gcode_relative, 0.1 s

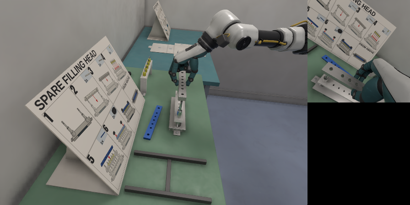R 465 -534 146, 3 8 -100, 92 -39 -1, 21, tips 15 28 124, 24 64 125, 6 64 125, -10 42 56, -22 42 51. Base. Camera 737 -9 470, -25 -77 -59, -96 27 6

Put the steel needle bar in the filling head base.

G91 G1 X0.0 Y0.0 Z0.0 A0.0 B0.0 C0.0 S6.7
